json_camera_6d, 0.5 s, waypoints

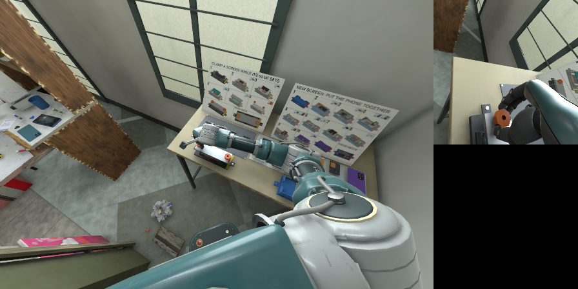R -86 -3 749, 0 54 84, -44 -76 49, 25, tips 15 26 126, 24 66 126, 7 66 127, -10 40 66, -21 39 60. Base. Head -18 57. Camera 691, 0 -54 -84
{"arm": {"position": [-0.086, -0.003, 0.749], "rotation": [-0.900, 0.366, -0.236, -0.435, -0.758, 0.486], "gripper": 0.025, "thumb": [0.015, 0.026, 0.126], "index": [0.024, 0.066, 0.126], "middle": [0.007, 0.066, 0.127], "ring": [-0.010, 0.040, 0.066], "little": [-0.021, 0.039, 0.060]}, "base": [0.000, 0.000, 0.000], "head": [-0.321, 1.000]}

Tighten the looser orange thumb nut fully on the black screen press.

{"arm": {"position": [-0.085, -0.002, 0.749], "rotation": [-0.900, 0.367, -0.235, -0.435, -0.757, 0.488], "gripper": 0.007, "thumb": [0.020, 0.069, 0.105], "index": [0.021, 0.045, 0.118], "middle": [0.005, 0.045, 0.116], "ring": [-0.010, 0.040, 0.061], "little": [-0.020, 0.040, 0.056]}, "base": [0.000, 0.000, 0.000], "head": [-0.321, 0.999]}
